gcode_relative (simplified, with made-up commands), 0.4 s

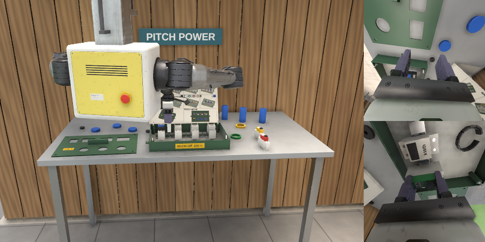R 370 -112 110, 0 0 -100, -97 -24 0, 45. L 340 120 158, 0 0 -100, 97 25 0, 58. Base. Camera -1077 -449 614, 93 17 -33, 18 -98 0

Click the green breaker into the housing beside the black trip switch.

T1 G91 G1 X0.2 Y0.0 Z-4.4 A0.0 B0.0 C0.0 S34.7
